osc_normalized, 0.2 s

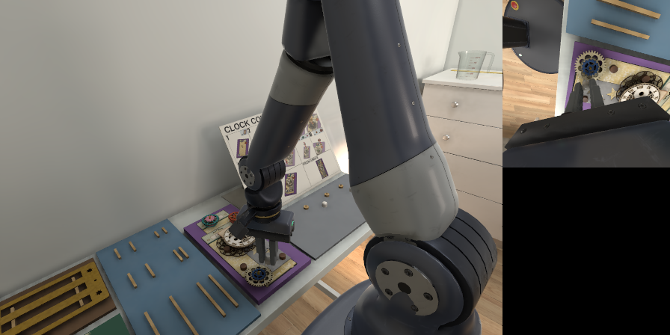R 348 9 67, 0 -1 -100, 86 51 -1, 15. Base. Camera -15 310 537, 71 -54 -46, -63 -77 -7

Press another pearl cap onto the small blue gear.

[0.002, 0.137, 0.010, 0.000, 0.000, 0.000, 1.00, 0.000, 0.000, 0.000]
